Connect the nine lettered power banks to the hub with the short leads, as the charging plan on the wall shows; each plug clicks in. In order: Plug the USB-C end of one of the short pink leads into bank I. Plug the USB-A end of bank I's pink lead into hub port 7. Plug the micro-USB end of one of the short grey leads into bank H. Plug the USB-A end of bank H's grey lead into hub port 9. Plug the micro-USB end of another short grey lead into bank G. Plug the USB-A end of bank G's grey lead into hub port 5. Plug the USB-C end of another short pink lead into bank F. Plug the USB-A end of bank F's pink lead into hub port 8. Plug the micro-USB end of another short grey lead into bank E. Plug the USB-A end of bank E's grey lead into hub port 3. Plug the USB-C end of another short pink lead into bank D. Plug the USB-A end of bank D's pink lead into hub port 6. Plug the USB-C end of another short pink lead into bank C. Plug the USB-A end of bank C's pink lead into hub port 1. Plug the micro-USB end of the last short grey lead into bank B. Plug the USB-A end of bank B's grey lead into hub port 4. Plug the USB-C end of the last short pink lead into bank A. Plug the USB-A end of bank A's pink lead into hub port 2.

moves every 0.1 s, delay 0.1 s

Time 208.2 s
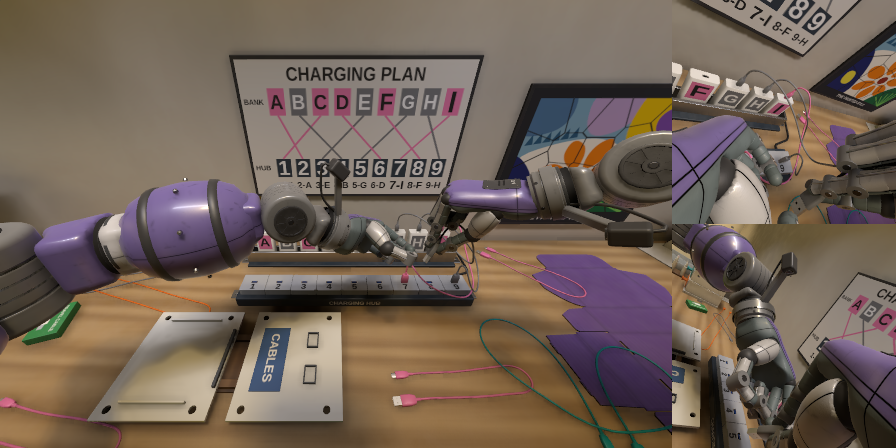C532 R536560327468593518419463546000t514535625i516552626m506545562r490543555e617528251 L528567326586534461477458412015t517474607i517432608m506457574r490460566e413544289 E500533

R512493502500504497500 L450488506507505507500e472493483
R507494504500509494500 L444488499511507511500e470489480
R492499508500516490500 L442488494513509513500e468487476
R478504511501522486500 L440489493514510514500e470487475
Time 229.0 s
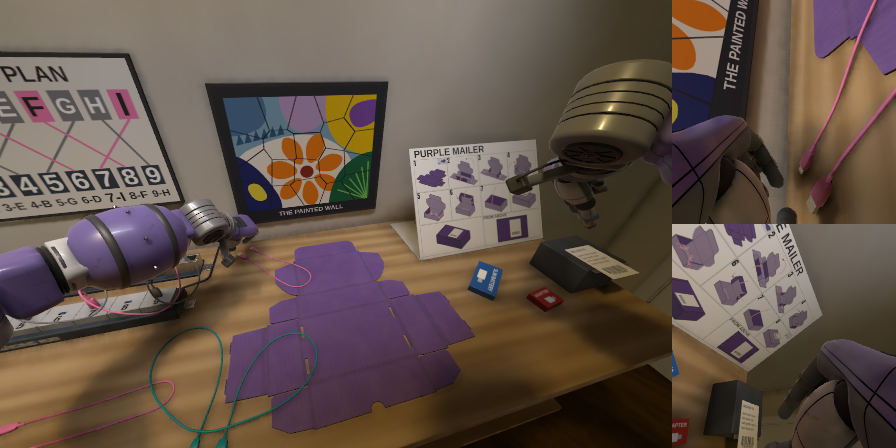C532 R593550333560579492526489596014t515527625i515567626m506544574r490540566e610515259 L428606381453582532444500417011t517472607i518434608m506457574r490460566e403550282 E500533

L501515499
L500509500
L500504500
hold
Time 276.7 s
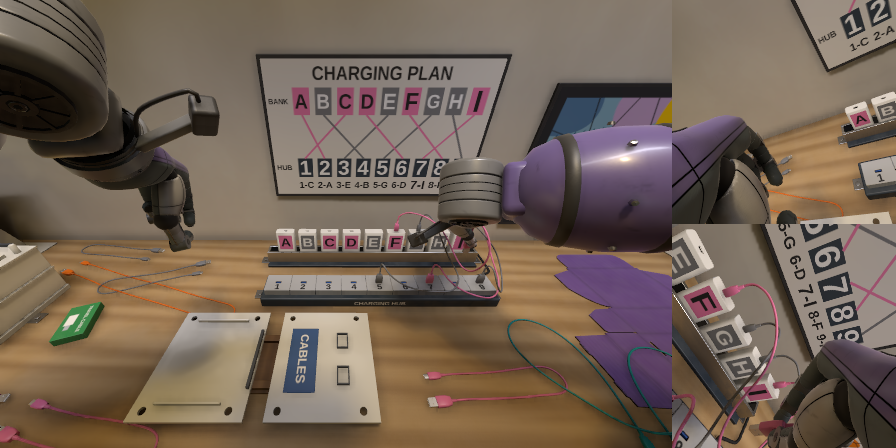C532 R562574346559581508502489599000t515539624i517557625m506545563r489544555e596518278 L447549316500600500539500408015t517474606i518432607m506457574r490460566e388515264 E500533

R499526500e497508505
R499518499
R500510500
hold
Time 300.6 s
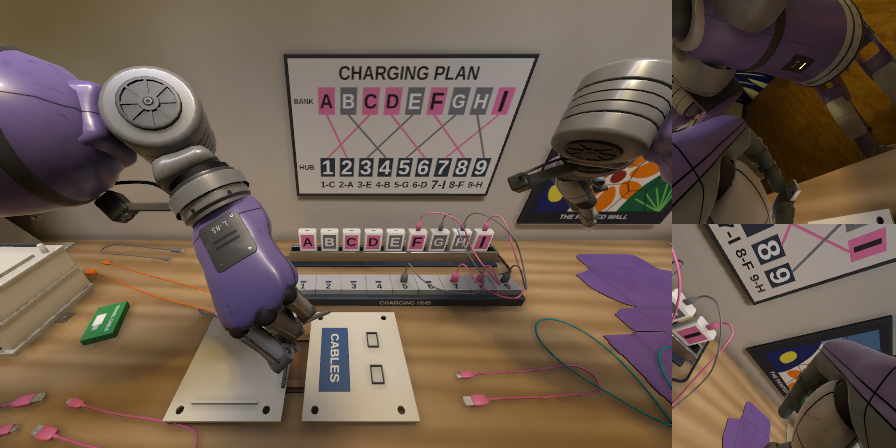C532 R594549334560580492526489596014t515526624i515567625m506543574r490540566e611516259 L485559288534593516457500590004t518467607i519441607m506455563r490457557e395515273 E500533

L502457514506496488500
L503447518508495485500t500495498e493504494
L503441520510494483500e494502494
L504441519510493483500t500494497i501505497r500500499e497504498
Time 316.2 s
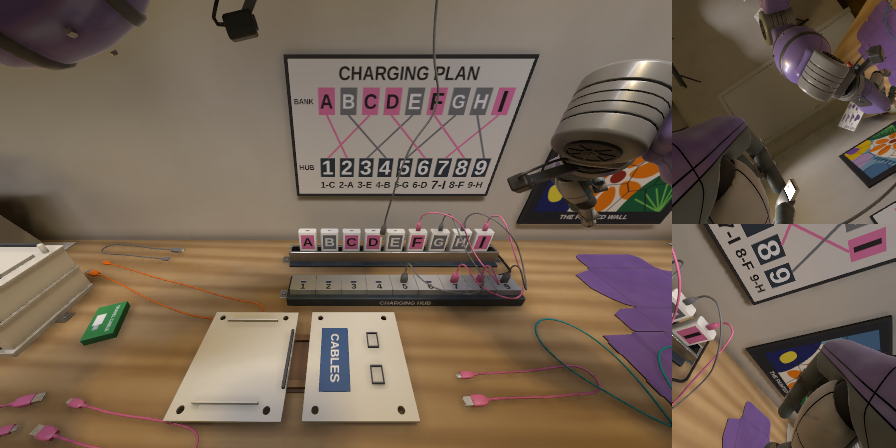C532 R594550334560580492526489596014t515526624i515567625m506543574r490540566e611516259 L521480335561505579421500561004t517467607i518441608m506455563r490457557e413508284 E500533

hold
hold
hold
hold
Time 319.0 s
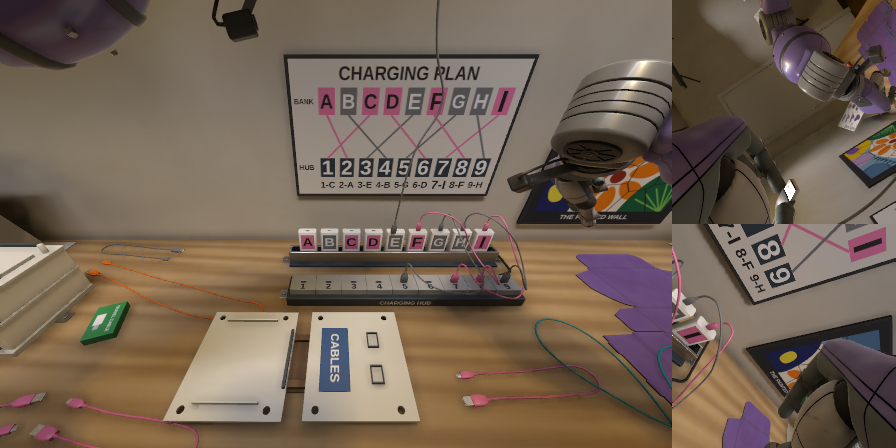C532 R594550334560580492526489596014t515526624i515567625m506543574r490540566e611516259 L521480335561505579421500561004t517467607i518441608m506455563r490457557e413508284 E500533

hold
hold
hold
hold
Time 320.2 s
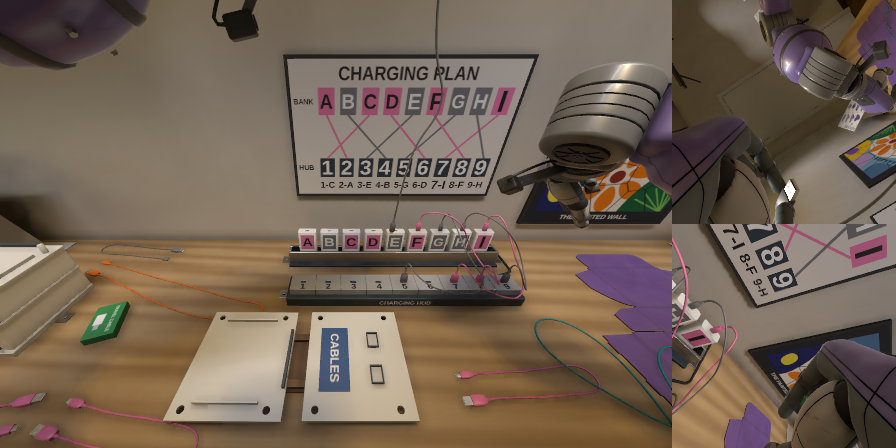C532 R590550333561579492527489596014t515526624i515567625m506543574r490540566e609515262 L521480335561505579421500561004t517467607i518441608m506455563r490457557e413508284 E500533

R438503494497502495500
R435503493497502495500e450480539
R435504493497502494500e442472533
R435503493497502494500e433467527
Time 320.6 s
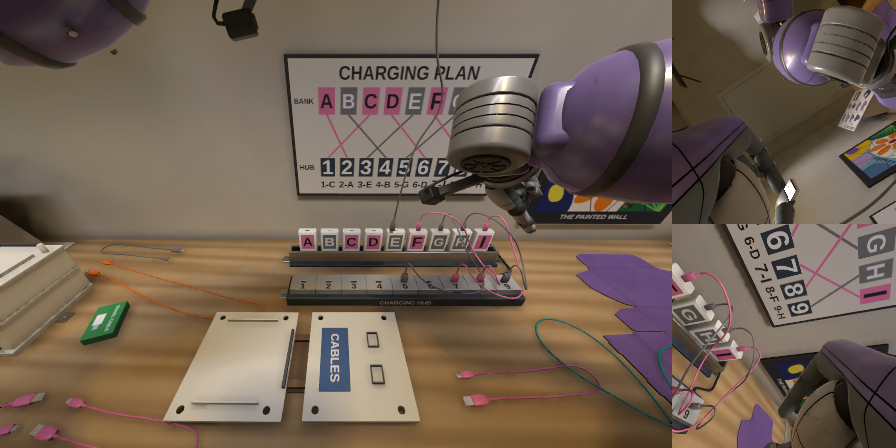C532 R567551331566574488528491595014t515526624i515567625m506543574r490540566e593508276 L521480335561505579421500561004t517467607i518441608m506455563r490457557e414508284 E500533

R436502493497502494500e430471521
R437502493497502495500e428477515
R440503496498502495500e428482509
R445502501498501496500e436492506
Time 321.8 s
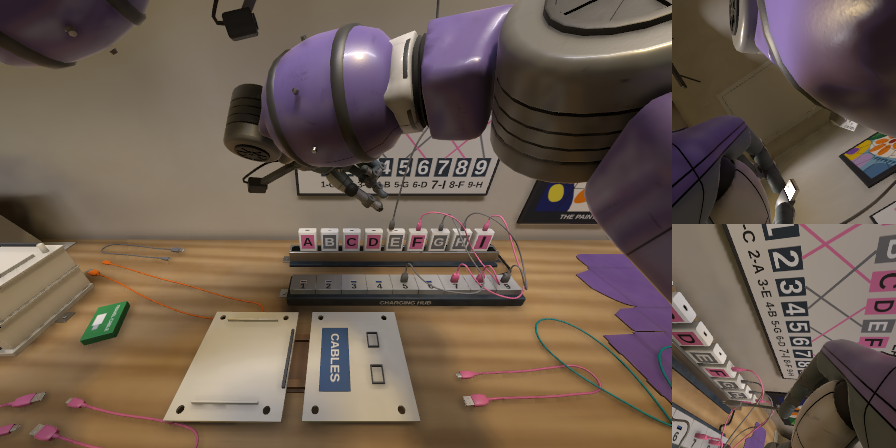C532 R515549344574564480532493595014t515526624i515567625m506543574r490540566e532505291 L521480335561505579421500561004t517467607i518441608m506455563r490457557e414508284 E500533

R497498510e494510503
hold
hold
hold
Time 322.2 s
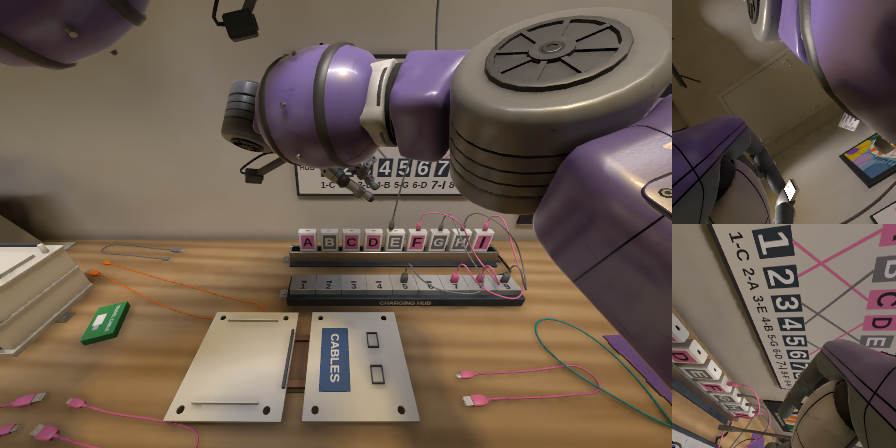C532 R512548350575564480531492595014t515526624i515567625m506543574r490540566e529510293 L521480335561505579421500561004t517467607i518441608m506455563r490457557e413508284 E500533

hold
R502504499501496500500t500501500i500499500e511502503
R504508498501490501500t500503500i500496499r500500499e524501505
R507514497501483502500t500501500i500499500r500501500e537495503
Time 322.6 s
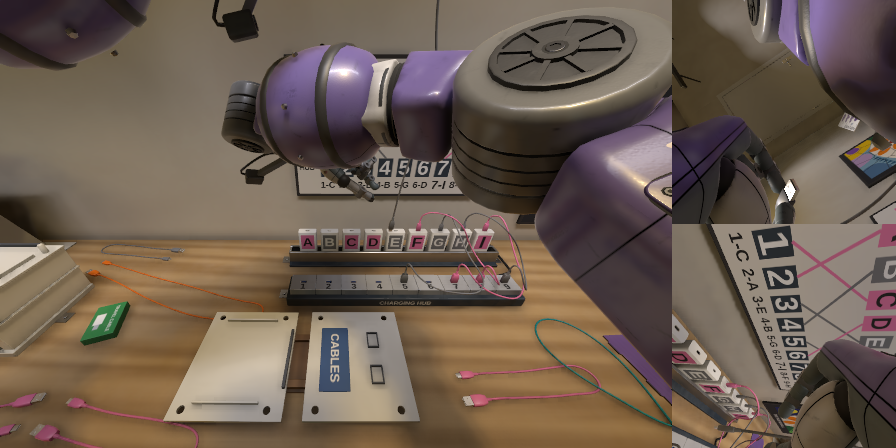C532 R512548350575564481531492595014t515526624i515567625m506543574r490540566e530510293 L521480335561505579421500561004t517467607i518441608m506455563r490457557e413508284 E500533

R510517497502478502500t500502499i500497499e544493501
R511520496502475502500t500499500i500501500e547494499
R511519496502476503500t500498500e545496497
R512518497501482502500t500502500i500497500m500500499r500500499
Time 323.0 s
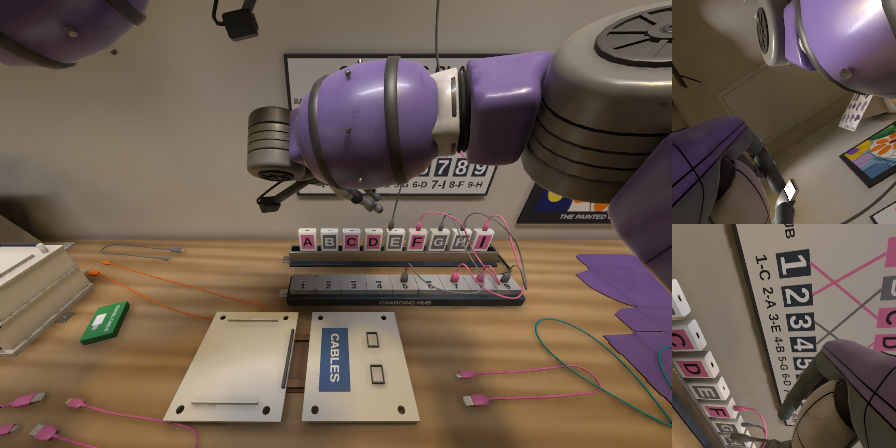C532 R516555350575565506501489599011t515529623i515565625m506543574r490541566e547508294 L521480335561505579421500561004t517467607i518441608m506455563r490457557e413508284 E500533

R512516499500489502500t500500501i500500501m500500501r500499500
R512514502500495501500t500502500i500499500m500501500
R511512503t500507499i501494499m500500498r500500498
R509509503t499500500i500501500m499500500r500501500
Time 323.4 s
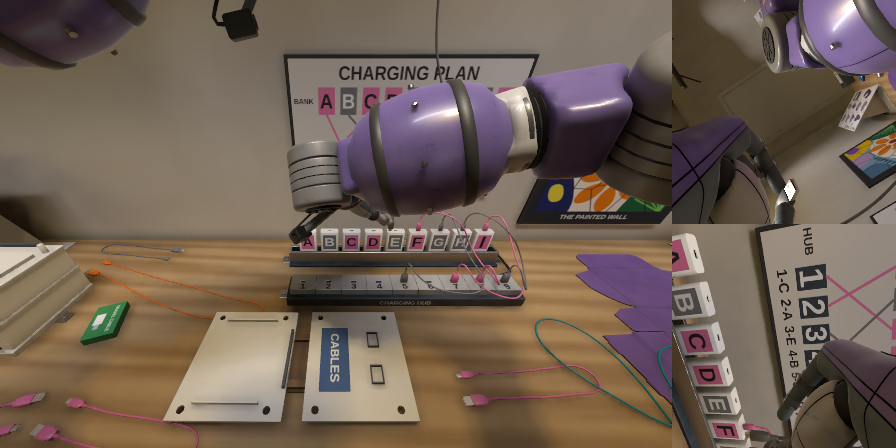C532 R520561350571567521483488598011t515528624i515565625m506543574r490540566e559509293 L521480335561505579421500561004t517467607i518441608m506455563r490457557e413508284 E500533

R506506502500500500500t500498500m500500501r500500501
R503503501t500496501
R501501500
hold
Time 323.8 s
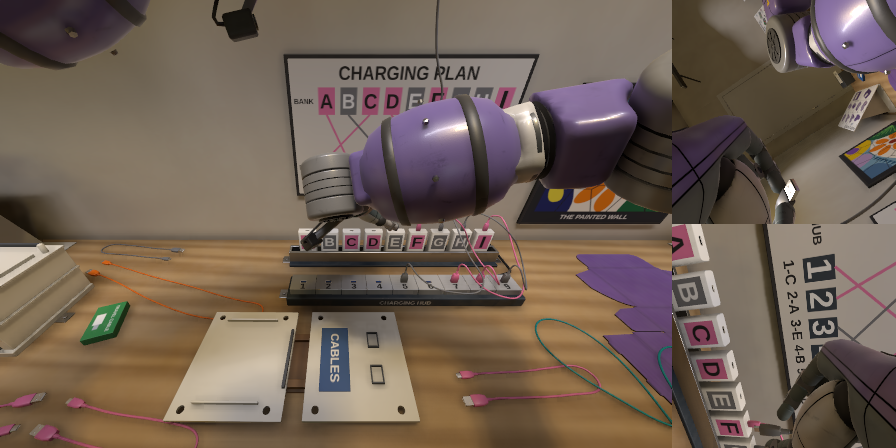C532 R523564351571567521482488598011t515529624i516565625m506544574r490540566e561510293 L521480335561505579421500561004t517467607i518441608m506455563r490457557e413508284 E500533

hold
R501501501499504501500
R502501502498507502500t500504500i500497500
R502501501498506501500t500506500i500495500
hold
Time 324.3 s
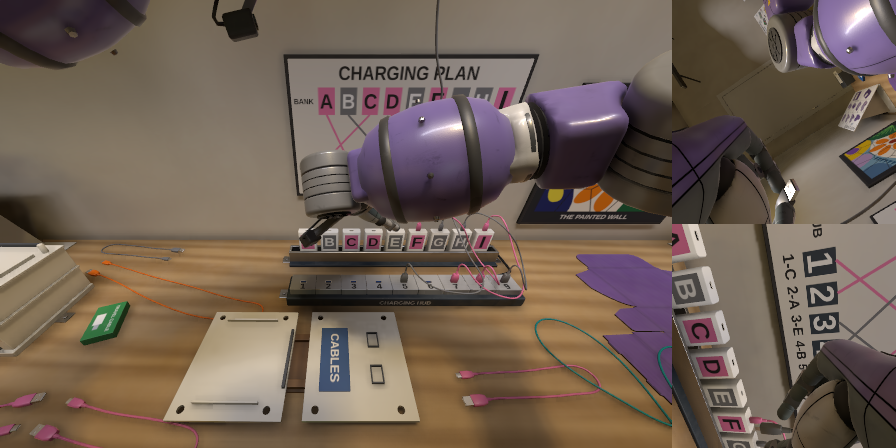C532 R524564351571568517487489599011t515529625i516565625m507544575r490540567e560511294 L521480335561505579421500561004t517467607i518441608m506455563r490457557e413508284 E500533

R500500500t500505500i500495500
Rt500505500i501495500
Rt500505500i501495500
Rt500505500i501495500
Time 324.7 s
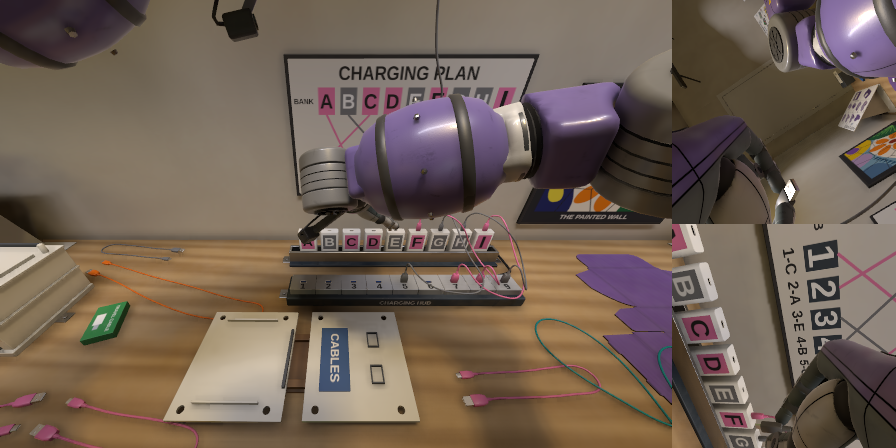C532 R524565351571568515489490599001t515535625i516559626m506544575r490540567e559511294 L521480335561505579421500561004t517467607i518441608m506455563r490457557e413508284 E500533

Rt500505500i500495500
Rt500503499i500496499r500500499
Rt501507497i501492497m500500498r500500498
Rt501511495i502489495m500500497r500500497
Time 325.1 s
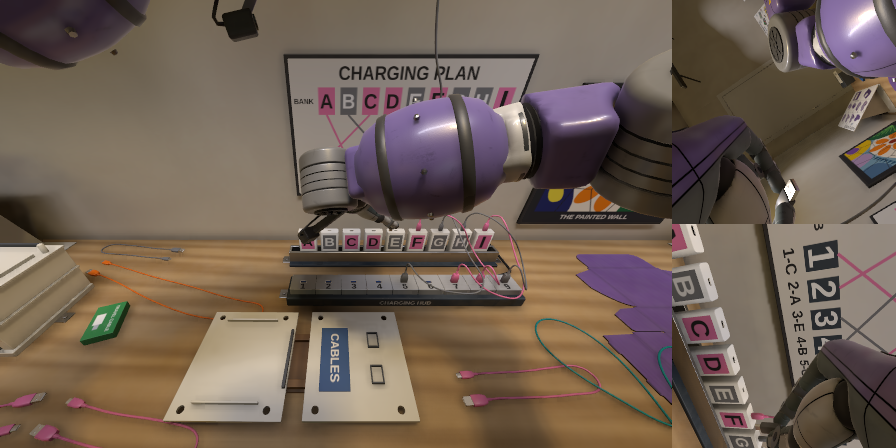C532 R524565351571568515489490599000t515538625i516556626m506544575r490540566e559511294 L521480335561505579421500561004t517467607i518441608m506455563r490457557e413508284 E500533

Rt501512495r500500497
Rt501513496i502489496m500500497r500500497
Rm500500497r500500497
Rm500500497r500500497
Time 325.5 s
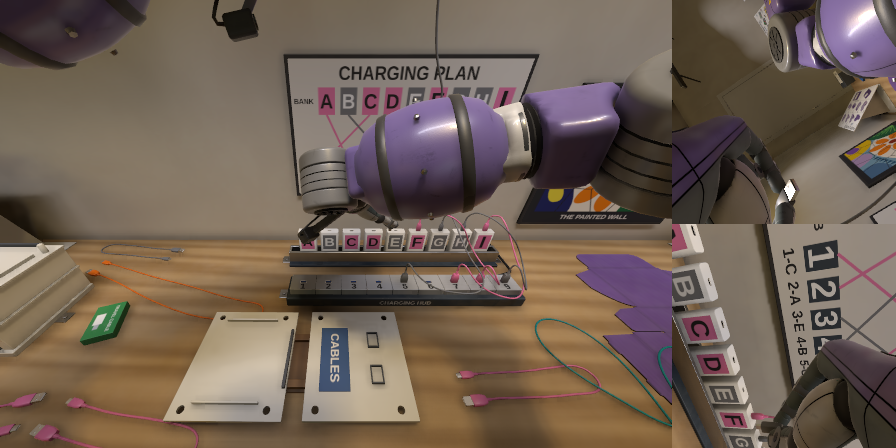C532 R524565351571568515489490599000t515539624i516555625m507544571r490540563e559511294 L521480335561505579421500561004t517467607i518441608m506455563r490457557e413508284 E500533

Rt501511496m500500497r500500497
hold
R500500501i502488495m500500497r500501497 L500501501
R503502507500501500500 L500506505
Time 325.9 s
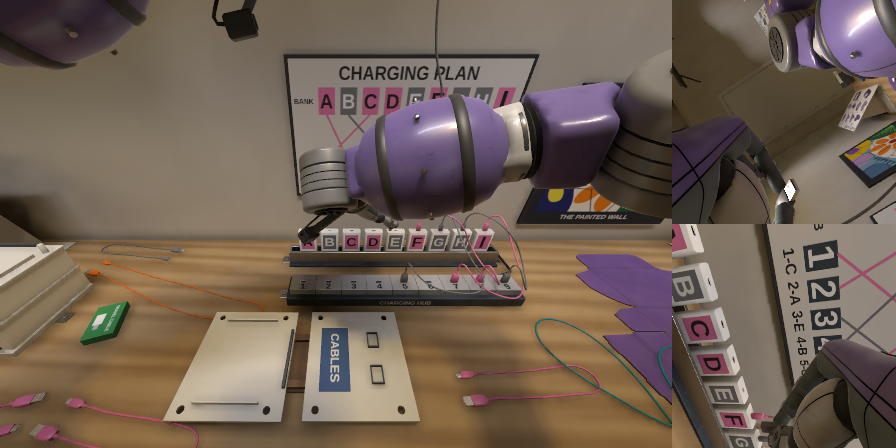C532 R524565351571568515489490599000t515539624i516555626m507544568r490540559e559511294 L521480335561505579421500561004t517467607i518441608m506455563r490457557e413508284 E500533

R506505515501502499500m500500497 L499512510
R510510527501503498500i502489496m500500497r500501499 L499521517
R513513535501504498500e490512505 L499528523
R516515540500504498500e487515506 L499533526e502525509
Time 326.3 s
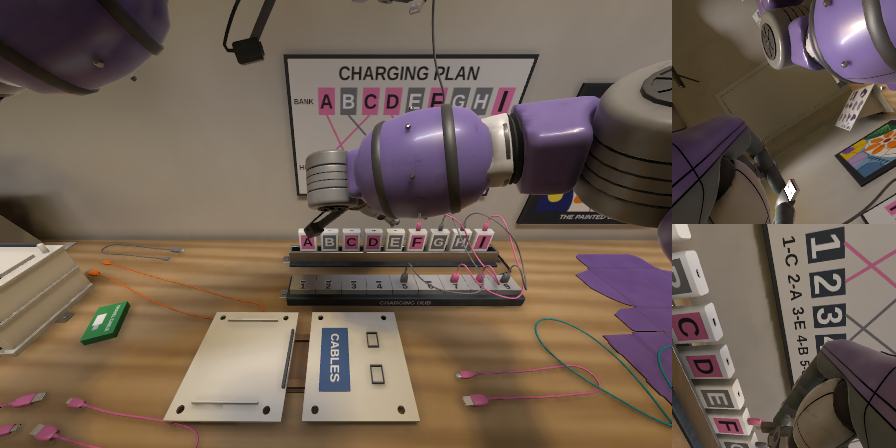C532 R527567359573567513493489599000t515539624i517555625m507544564r490542557e558514295 L520486340561505579421500561004t517467607i518441608m506455563r490457557e414512286 E500533

R516514540501504498500m500501499r500501499e486517506 L498533526e504525509
R513515532501503498500 L498532525e504526508
R510516524501502498500 L499534526e507526508
R506517514 L499533526
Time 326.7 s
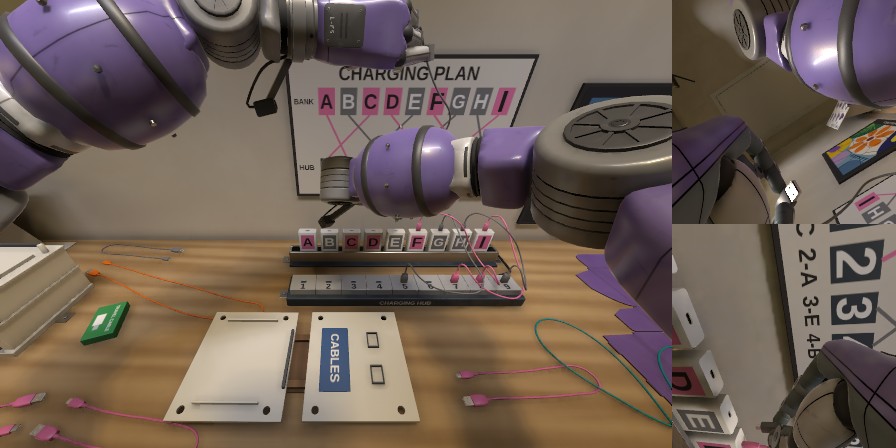C532 R533573373576565508498489599000t515539624i517555625m507545563r490543556e552521297 L520500350561505579421500561004t517467607i518441608m506455563r490457557e416523290 E500533

R502517506 L499531525500499500500
R500513501 L499524520
R500510500 L499517514
L499508506
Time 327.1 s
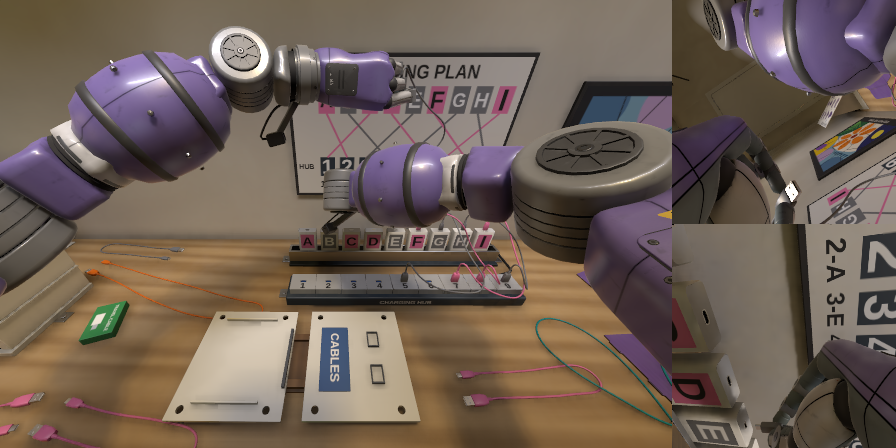C532 R534578376576564509498489599000t515539624i517555625m507545563r490543556e550525298 L519511359561505579421500561004t517467607i518441608m506455563r490457557e419532292 E500533

R500502500 L500503502
Rt502511496i501488496
hold
L500500500
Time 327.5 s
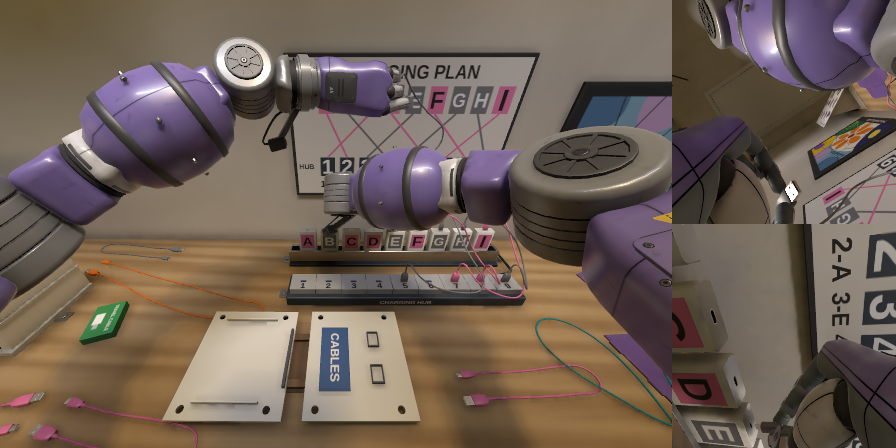C532 R534579376576564509498489599000t515539624i516555626m507545563r490543556e550526298 L519512360561505579421500561004t517467607i518441608m506455563r490457557e420534293 E500533

hold
hold
hold
R500501501
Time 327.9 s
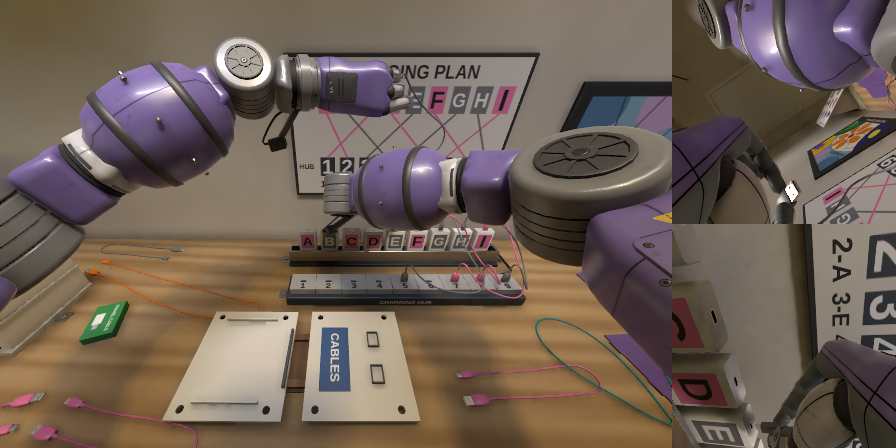C532 R534579376576564509498489599000t515539624i516555626m507545563r490543556e550526298 L519512360561505579420500561004t517467607i518441608m506455563r490457557e420534293 E500533

R500502501
R500503500
R500503500
R501503500
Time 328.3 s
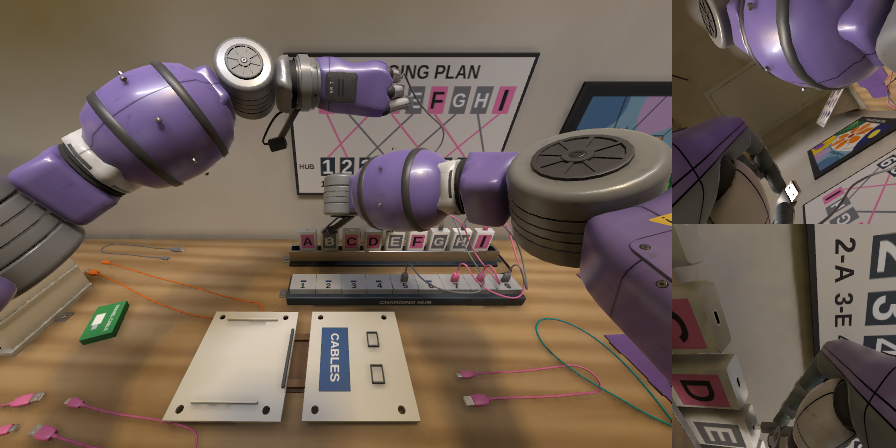C532 R534580376576564509498489599000t515539624i516555626m507545563r490543556e550526298 L519512360561505579420500561004t517467607i518441608m506455563r490457557e420534293 E500533

R500503500
hold
hold
R500501500
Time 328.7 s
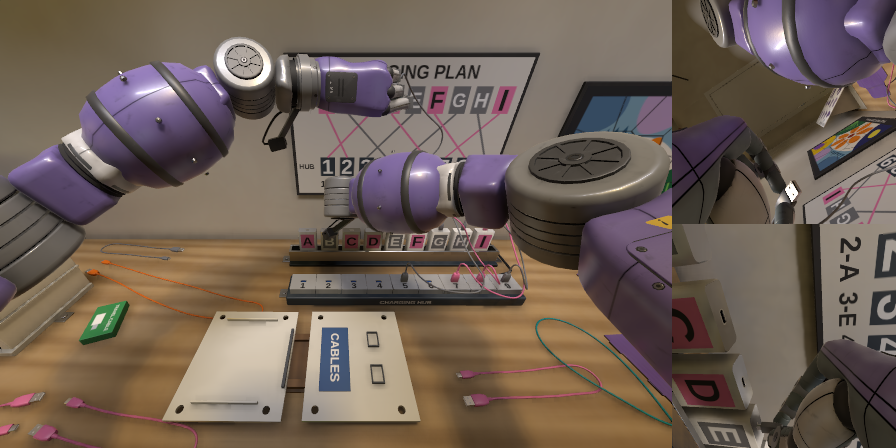C532 R534581376576564509498489599000t515539624i516555626m507545563r490543556e550527299 L519512360561505579420500561004t517467607i518441608m506455563r490457557e420534293 E500533

hold
hold
hold
R501499500500501506500
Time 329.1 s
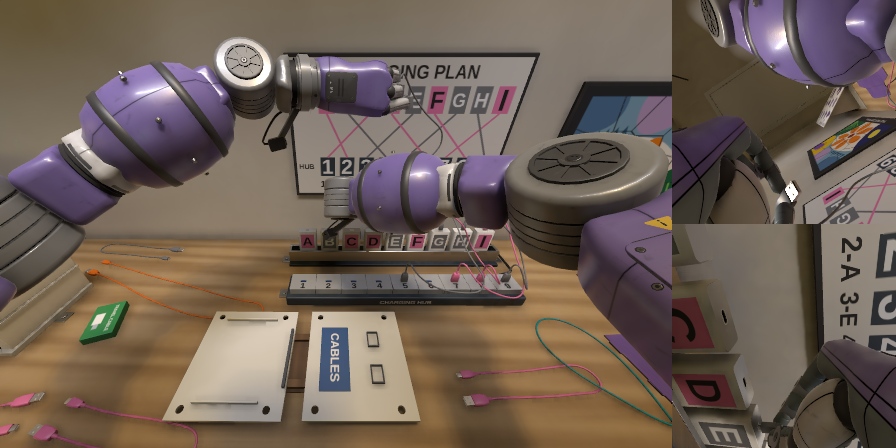C532 R534581376576564509498489599000t515539624i516555626m507545563r490543556e550527299 L519512360561505579420500561004t517467607i518441608m506455563r490457557e420534293 E500533

R501498500500501512500
R502498500500500516500e520492497
R502498500500500516500
R502498500500500516500
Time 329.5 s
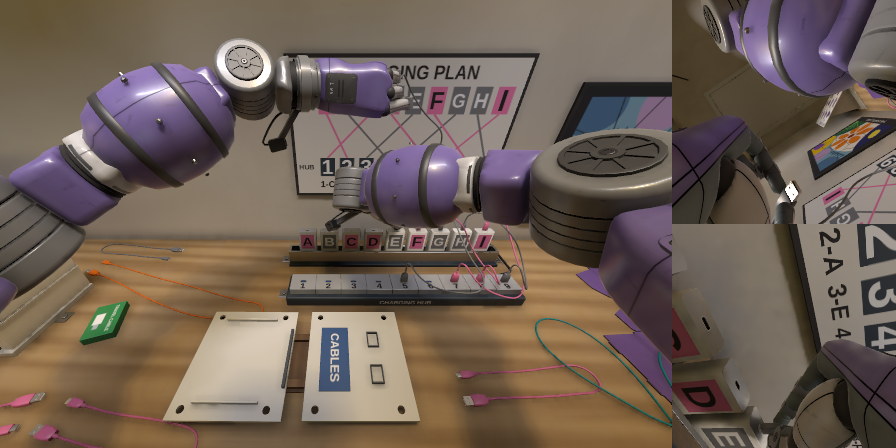C532 R534582376565576508500489599000t515539624i516555626m507545563r490543556e554527298 L519513361561505579421500561004t517467607i518441608m506455563r490457557e420534293 E500533

R502499500500500515500
R502499500500500515500
R502499500500500515500
R501499500500500510500
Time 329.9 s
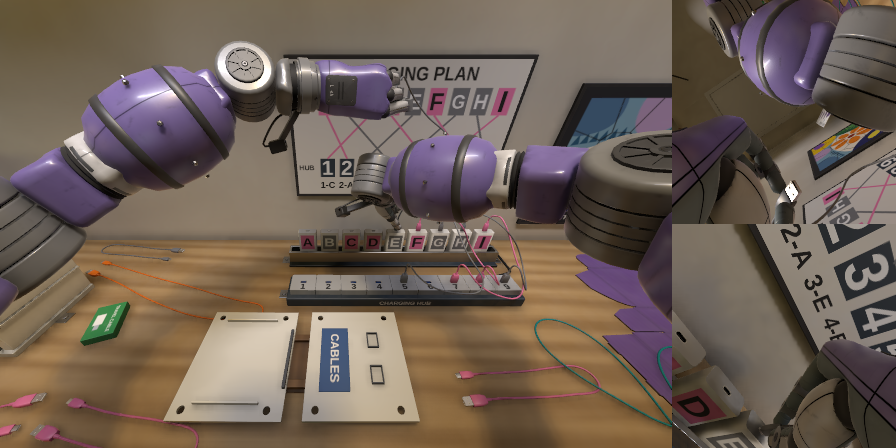C532 R534582376547588508503489599000t515539624i516555626m507545563r490543556e563526296 L519513361561505579421500561004t517467607i518441608m506455563r490457557e420534293 E500533

hold
hold
hold
R499501499501500500500t502515495i503485494
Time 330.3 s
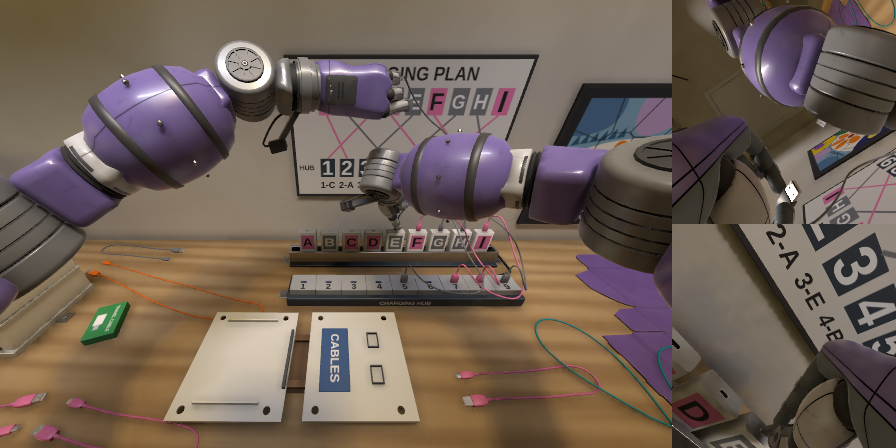C532 R534582376542591508504489599000t515539624i516555626m507545563r490543556e567526296 L519513361561505579420500561004t517467607i518441608m506455563r490457557e420534293 E500533

R499502499502501500500t503524490i504476489m500500501r500500501
R499504499504504500500t504530486i506471484
R499506499505507500500i505470484
R499508498506509500500t505529486r500500499
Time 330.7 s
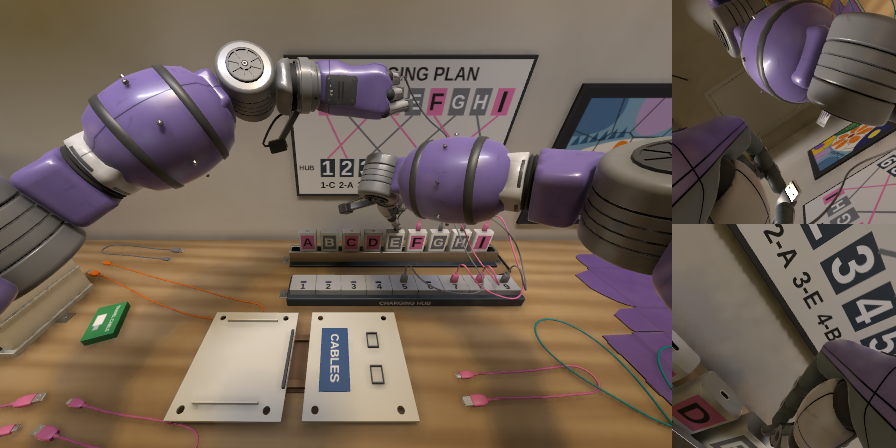C532 R534583376542590511507485599000t513541624i517555626m507545563r490543557e566527296 L519513361561505579420500561004t517467607i518441608m506455563r490457557e420534293 E500533

R499509498506510499500m500500499
R499511498505510499500
R500513498504510499500e486504504
R501513498503510499500e487504503
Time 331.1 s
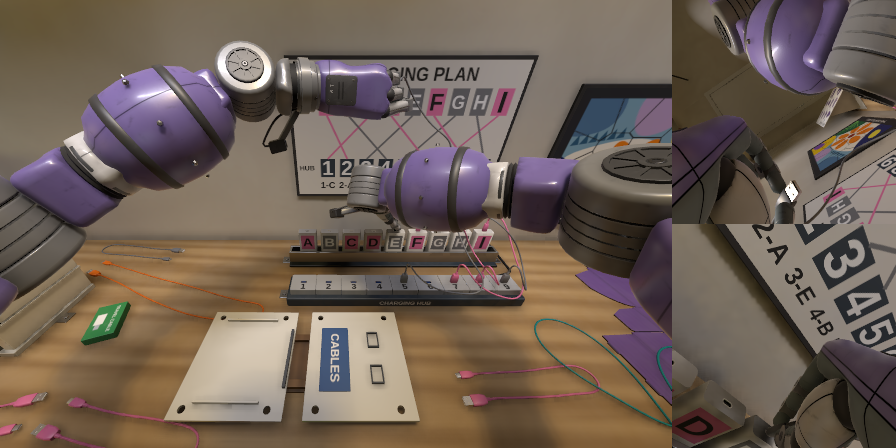C532 R533584376544589513520476595000t509543623i516555626m507545563r490543556e563528297 L519513361561505579420500561004t517467607i518441608m506455563r490457557e420534293 E500533

R500513498503510499500e487508503
R501514498503509499500
R501514498502508499500
R502514498500506499500
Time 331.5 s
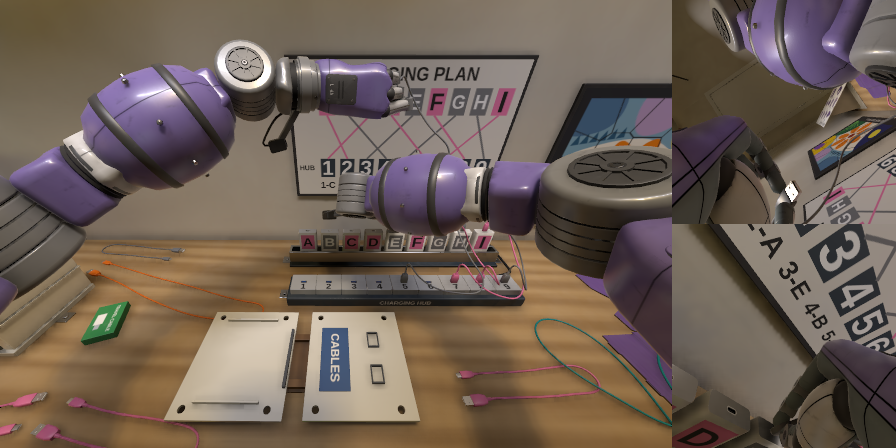C532 R533584376547587513532469590000t506546621i517556626m507545563r490543556e558529298 L519513361561505579420500561004t517467607i518441608m506455563r490457557e420534293 E500533

R502512498499502499500
R503506499496492500500
R503501499493484502500
R503501499493486502500
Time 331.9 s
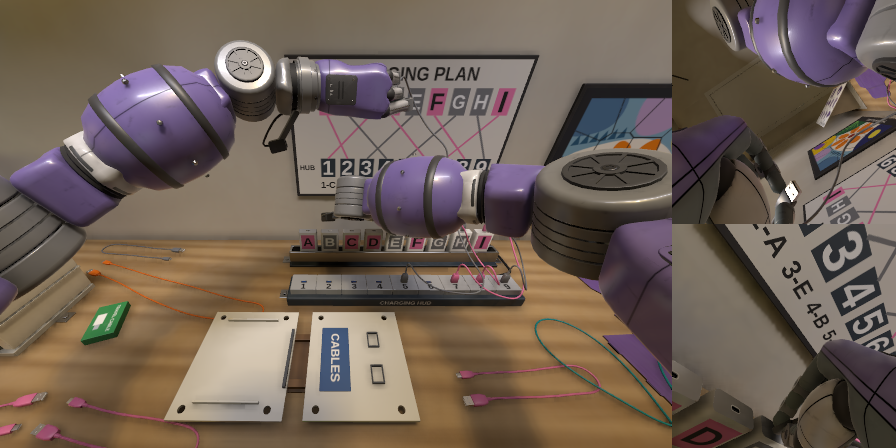C532 R533585376548587514531469590000t506547621i517556626m507545563r490543555e557530298 L519513361561505579420500561004t517467607i518441608m506455563r490457557e420534293 E500533

R503502500
hold
hold
hold
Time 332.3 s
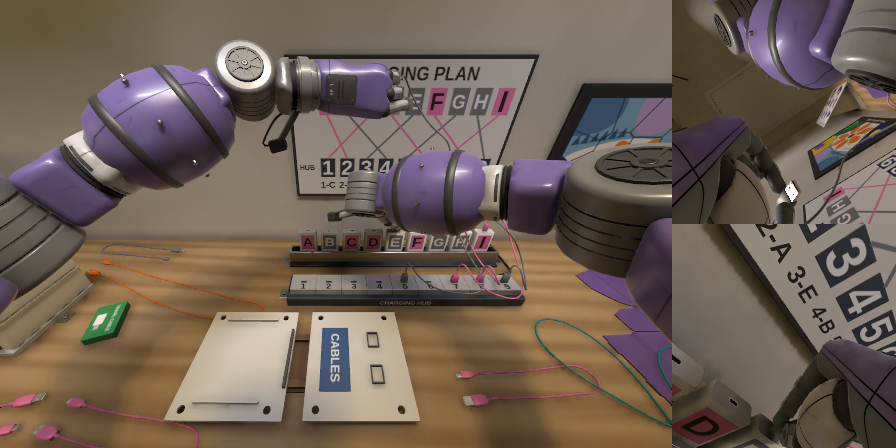C532 R533584376545588514521474594000t507545621i517556626m507545563r490543555e562528297 L519513361561505579420500561004t517467607i518441608m506455563r490457557e420534293 E500533

R501501500498497500500t511521490i505471485
R500499500496494500500t510517493i504475488
Rt509510496i502482492m500500502r500500502
Rt508498501i500494497m500499504r500498506
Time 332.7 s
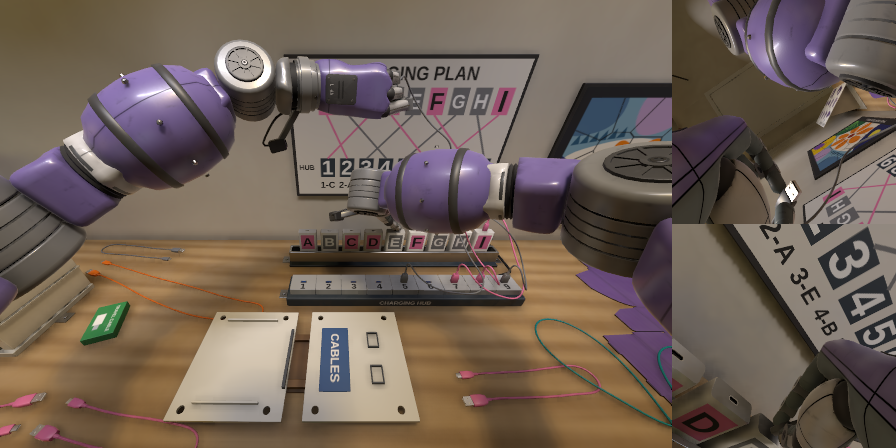C532 R533584375544589514516477596000t507544622i516556626m507545563r490543555e563528297 L519513361561505579420500561004t517467607i518441608m506455563r490457557e420534293 E500533

Rt507490502i500503499m500497508r500497507
Rt508489503i500505500m499499509r500498508
R500499499t506490502r500499508
Rt502495501i499503500r500500507
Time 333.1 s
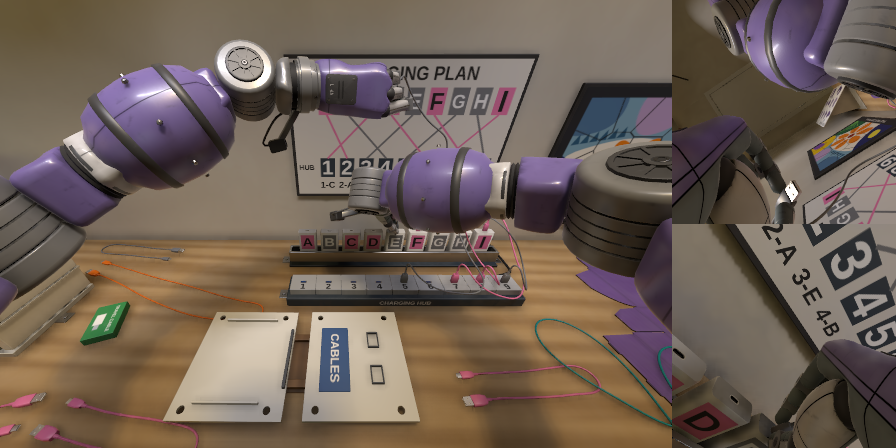C532 R533584375544589514516478596002t515535624i516560625m506543572r490540564e564528297 L519513361561505579420500561004t517467607i518441608m506455563r490457557e420534293 E500533

R500500500t500499500i500501500m500500502
Rt499499500i500502500r500501502
R499498500t499496500i500505500r500501500
R497496500499499498500r500501499
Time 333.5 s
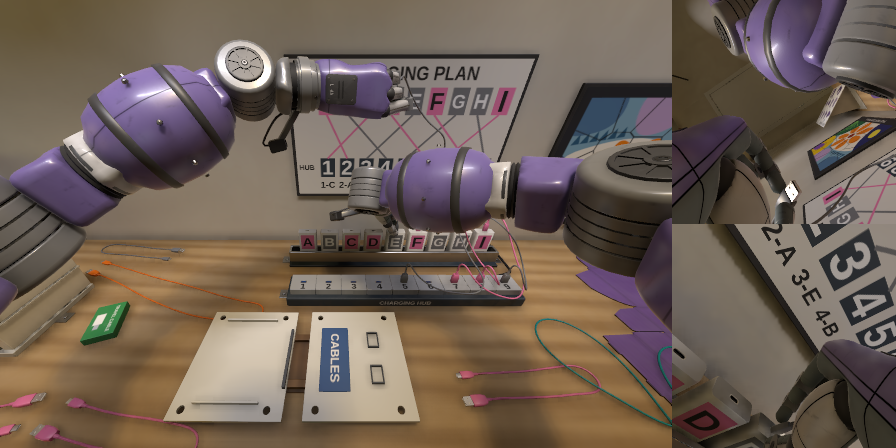C532 R533584375544589514516478596006t516532625i516562625m506543574r490540569e564528297 L519513361561505579420500561004t517467607i518441608m506455563r490457557e420534293 E500533

R495493500496498492500i499503500
R493491501494496486500r500500498
R492491501493495482500e472492504 Le500501500
R492492502492495480500r500499498
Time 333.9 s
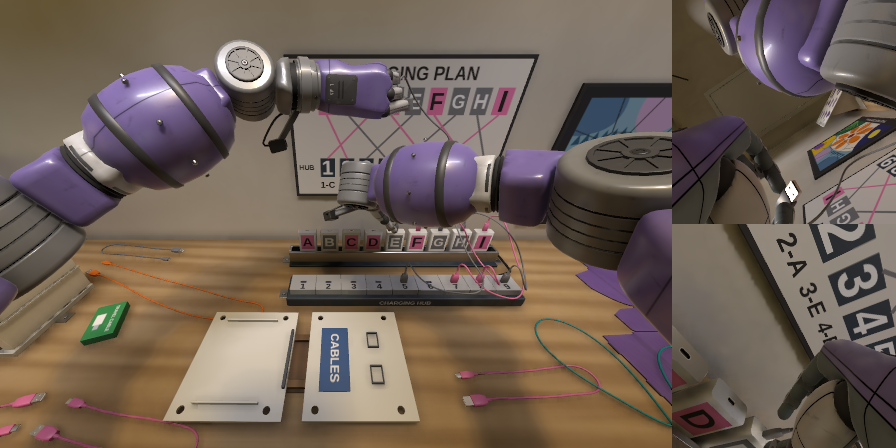C532 R531581375555583511509482598012t515528625i515566625m506543574r490541568e559526297 L519513361561505579420500561004t517467607i518441608m506455563r490457557e420534293 E500533

R494494501493496482500
R496496501495497487500
R499499500497498493500
hold
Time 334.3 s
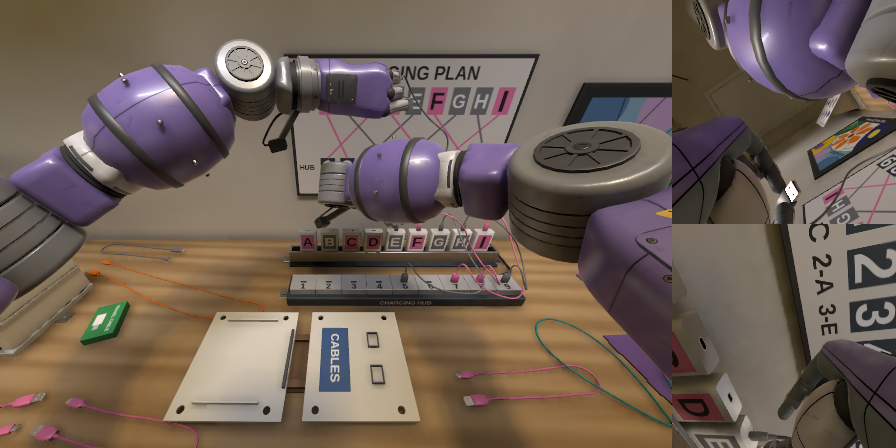C532 R530578376571570507501489599012t515528625i515566626m506543574r490540566e549525298 L519512361561505579420500561004t517467607i518441608m506455563r490457557e420534293 E500533

hold
R499500500
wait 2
R498496494
R497492486
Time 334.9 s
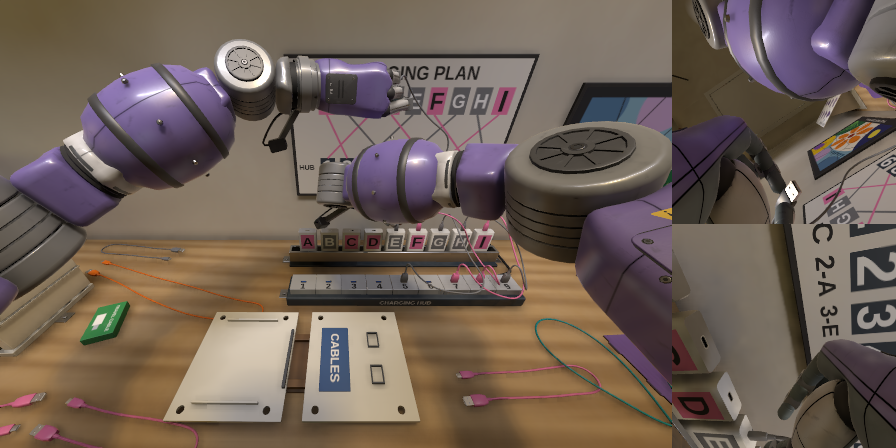C532 R529578376572569507500490599012t515528625i515566626m506543574r490540566e548525298 L519512361561505579420500561004t517467607i518441608m506455563r490457557e420534293 E500533

R498486473
R503484461500499500500e527477492 Lt501495498m500500501
R515482455500495500500e541473487
R529482456500492500500e555474480
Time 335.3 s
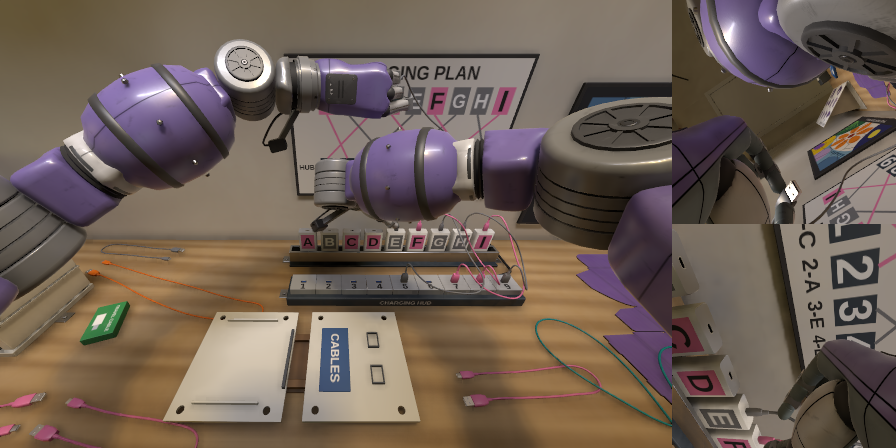C532 R529574368572569508499489599012t515528625i515566626m506543574r490540566e555519297 L519512361561505579421500561004t517467607i518441608m506455563r490457557e420534293 E500533

R542482457499489500500e565477472 Lm500500501r500501501
R549481458499486500500e572482462
R551482459499485500500e577494453
R549482460499484501500e576510446
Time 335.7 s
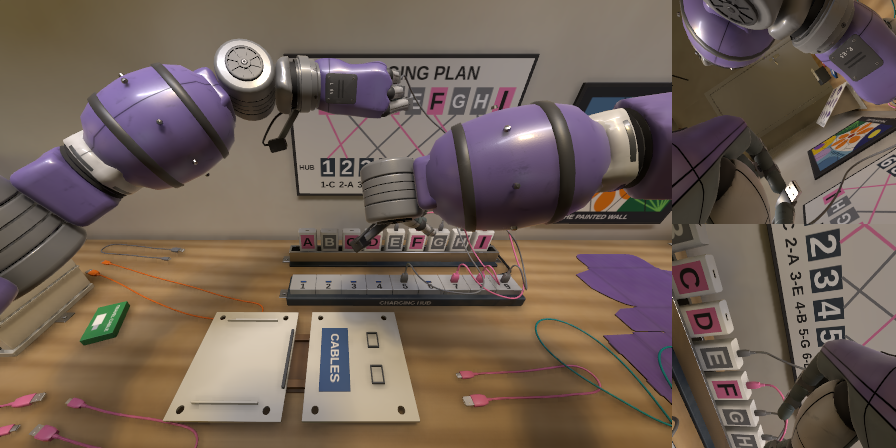C532 R544566349570569520483489598012t515528625i515566626m506543574r490540566e580510286 L519512361561505579421500561004t517467607i518441608m506455564r490458557e420534293 E500533

R537484467499483505500e567523444
R527485474498480509500e558527440
R514488482497478513500e546532444
R505490487497477515500
